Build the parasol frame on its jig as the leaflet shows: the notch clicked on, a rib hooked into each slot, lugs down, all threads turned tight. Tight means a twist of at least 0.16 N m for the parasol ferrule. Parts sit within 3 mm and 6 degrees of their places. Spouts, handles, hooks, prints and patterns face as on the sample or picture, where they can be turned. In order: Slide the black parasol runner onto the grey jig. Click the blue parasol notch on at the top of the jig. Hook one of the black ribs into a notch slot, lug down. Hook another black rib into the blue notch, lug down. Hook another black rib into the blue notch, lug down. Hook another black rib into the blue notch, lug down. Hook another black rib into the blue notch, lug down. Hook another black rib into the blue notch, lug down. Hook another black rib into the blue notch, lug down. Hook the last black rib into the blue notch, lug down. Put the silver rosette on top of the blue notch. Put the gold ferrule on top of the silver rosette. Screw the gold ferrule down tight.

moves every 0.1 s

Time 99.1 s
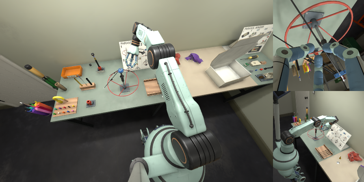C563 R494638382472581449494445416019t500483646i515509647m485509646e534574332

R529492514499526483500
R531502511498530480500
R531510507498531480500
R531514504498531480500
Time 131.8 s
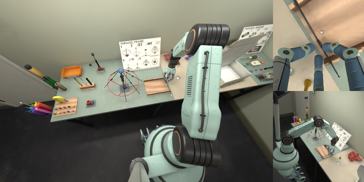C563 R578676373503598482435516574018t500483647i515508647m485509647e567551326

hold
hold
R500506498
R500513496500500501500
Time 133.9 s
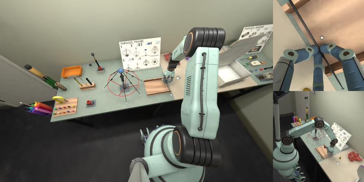C563 R578683371503598483435515574003t500491646i510506647m493503646e567555328

Rt500508497i488493494m509496495
Rt500505498i490494495m507497496
Ri491494495
Ri490494494m507498496
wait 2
R500493500
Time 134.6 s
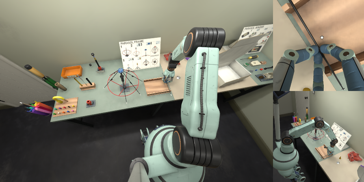C563 R578683371503598483435515574003t500492647i510506647m493503646e567555328

R499484500
R496471501500500499500
R490461501500501498500
R474455496500504495500
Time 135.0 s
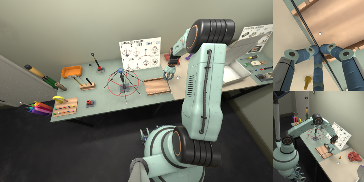C563 R575669371505598483436516575003t500492647i510506647m493503646e565547324

R458455492500507492500
R445463487500509490500t500507496i489492493m509498495
R439473483502510489500i488491493m510497495
R438478479504510489500t500508496m511497494
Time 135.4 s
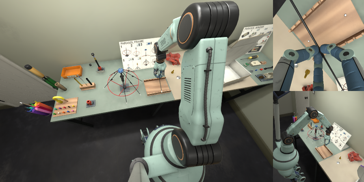C563 R551654364518597484450523584002t500492646i510506647m493503646e550534314

R438479476507510489500
R439478474509511490500
R442477472511511491500t501506497i489492494m509498496
R444474470513510493500i488492493m510497495
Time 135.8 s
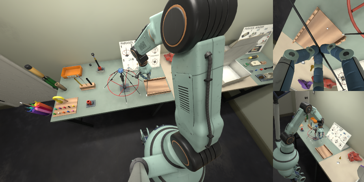C563 R525644353531595495467515593002t500492646i510506647m493503646e536525302

R445472469515509494500t501507496i487491492
R444473470518509495500t501507496
R442476472520509497500t501507496
R440480476522508499500t501506497i488492493m509498495
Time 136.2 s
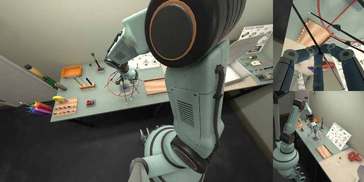C563 R500632340537591518480489597002t500492646i510506647m493503646e526518287

R437486479523506501500t501504498i490493494m507499497
R435493482525505505500t501504498
R436501485525504507500t501505497i489493493m508499496
R446516491522502509500t501507497i487492492m509498495
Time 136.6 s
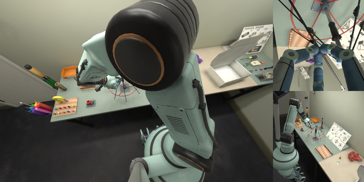C563 R472630333534581548488453588002t500492646i510506647m493503646e512521279

R459529498517500509500i487491492m511497495
R480531505510500507500t501507497
R498526508t501507496
R504515506t501507496
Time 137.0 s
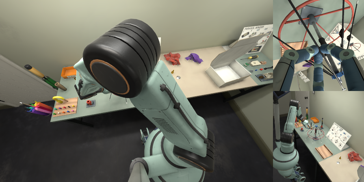C563 R465642335528577558493442581002t500492646i510506647m494503646e502529279

Ri489494494m508496494
R501501500t500505497i491495495m507497495
Rm507497496
Ri491494495
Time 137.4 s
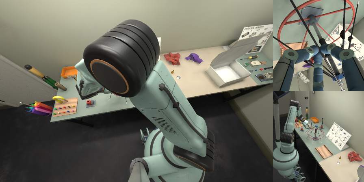C563 R465642335527577558493442581002t500492646i510506647m493503646e502529280

hold
R501502501499500501500
R501505503497499502500
R501508504496499501500
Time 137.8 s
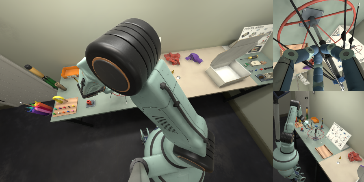C563 R465644336526579556493444583002t500492646i510506647m493503646e502529280

R502508504
R502507504499500500500
R502506503
R501505502
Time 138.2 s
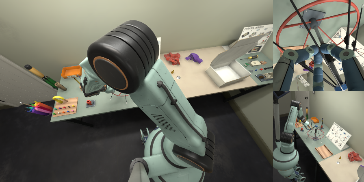C563 R466647337526580554493446584002t500492646i510506647m493503646e502531282

R500505500
R500504499
hold
R500501500
hold
